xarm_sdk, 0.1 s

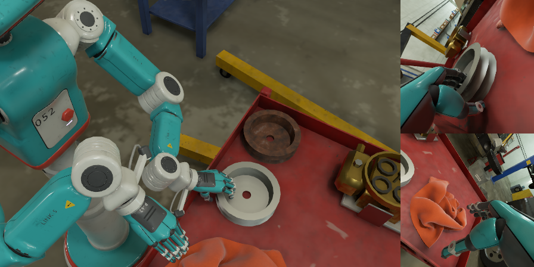R 413 -84 202, 0 0 -100, 100 0 0, 63, tips 10 -8 81, 14 69 82, 3 70 83, -8 70 80, -19 69 68. L 424 89 19, 25 18 -95, -76 -56 -31, 35, tips 10 -8 82, 14 -53 83, 3 -53 83, -8 -54 80, -18 -55 72. Camera 551 -204 714, -30 49 -82, 85 53 1
right.set_servo_cartesian([413.5, -83.5, 202.0, -179.9, 0.1, 90.0])
right.set_gripper_position(850)
right.move_thumb(9.8, -7.6, 81.3)
right.move_index(13.9, 69.4, 82.1)
right.move_middle(2.6, 69.8, 82.7)
right.move_ring(-8.3, 70.1, 80.3)
right.move_little(-18.6, 68.6, 67.6)
left.set_servo_cartesian([424.4, 89.3, 19.5, -161.8, -0.3, -53.7])
left.set_gripper_position(472)
left.move_thumb(10.1, -8.3, 82.1)
left.move_index(13.9, -53.4, 82.7)
left.move_middle(2.7, -53.4, 82.8)
left.move_ring(-8.2, -54.2, 80.3)
left.move_little(-18.4, -55.2, 72.1)

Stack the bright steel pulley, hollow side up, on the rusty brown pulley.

right.set_servo_cartesian([413.5, -83.6, 201.9, -179.9, 0.1, 90.1])
left.set_gripper_position(336)
left.move_thumb(10.1, -13.2, 82.1)
left.move_index(13.9, -48.5, 82.6)
left.move_middle(2.7, -48.5, 82.8)
left.move_ring(-8.2, -49.3, 80.3)
left.move_little(-18.4, -50.4, 72.1)
